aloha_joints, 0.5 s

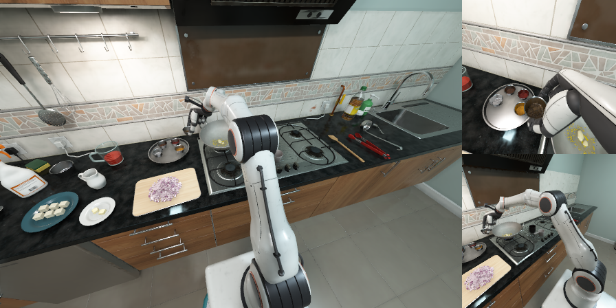R joints -1 33 71 22 48 -22, 827 151 185, -1 47 -88, 100 1 -1, 36, tips 22 27 177, 22 104 178, 9 64 89, -14 61 80, -31 60 72. Torso joints 524. Base. Head -16 42. Camera 23 133 679, 71 -21 -67, -28 -96 0
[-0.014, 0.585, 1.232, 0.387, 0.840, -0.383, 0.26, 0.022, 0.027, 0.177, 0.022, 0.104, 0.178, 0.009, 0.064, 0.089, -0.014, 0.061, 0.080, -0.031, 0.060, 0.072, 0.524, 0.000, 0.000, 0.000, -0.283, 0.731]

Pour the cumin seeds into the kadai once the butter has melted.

[-0.014, 0.585, 1.232, 0.387, 0.840, -0.383, 0.15, 0.023, 0.040, 0.175, 0.023, 0.091, 0.176, 0.009, 0.064, 0.089, -0.015, 0.060, 0.080, -0.031, 0.060, 0.072, 0.524, 0.000, 0.000, 0.000, -0.283, 0.731]
